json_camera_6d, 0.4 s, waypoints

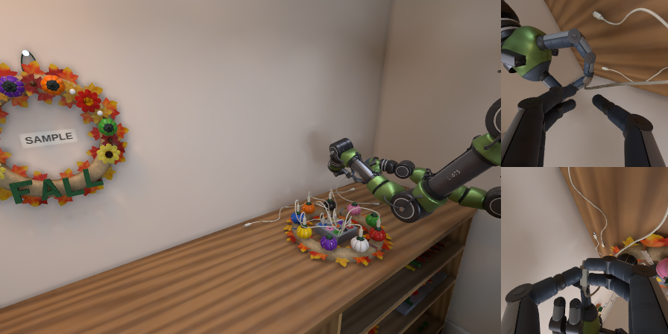R 506 45 1314, -81 42 41, 18 84 -51, 4, tips 0 -11 128, 12 9 129, -12 10 130. L 478 12 1292, 64 20 74, -66 64 40, 23, tips 0 20 145, 12 -20 146, -12 -19 146. Base. Camera 630, -3 -95 -31
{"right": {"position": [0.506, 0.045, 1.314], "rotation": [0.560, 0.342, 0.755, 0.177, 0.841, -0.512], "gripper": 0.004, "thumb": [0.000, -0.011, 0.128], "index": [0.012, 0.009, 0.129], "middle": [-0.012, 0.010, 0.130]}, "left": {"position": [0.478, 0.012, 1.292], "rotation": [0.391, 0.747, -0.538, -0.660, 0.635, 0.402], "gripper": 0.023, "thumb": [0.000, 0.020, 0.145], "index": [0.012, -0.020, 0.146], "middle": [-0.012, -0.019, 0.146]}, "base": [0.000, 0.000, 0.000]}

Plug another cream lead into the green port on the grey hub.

{"right": {"position": [0.506, 0.045, 1.314], "rotation": [0.560, 0.342, 0.755, 0.176, 0.841, -0.512], "gripper": 0.000, "thumb": [0.000, -0.005, 0.124], "index": [0.012, 0.003, 0.126], "middle": [-0.012, 0.002, 0.124]}, "left": {"position": [0.488, 0.024, 1.292], "rotation": [0.365, 0.747, -0.555, -0.672, 0.625, 0.398], "gripper": 0.020, "thumb": [0.000, 0.020, 0.146], "index": [0.012, -0.019, 0.147], "middle": [-0.012, -0.019, 0.146]}, "base": [0.000, 0.000, 0.000]}
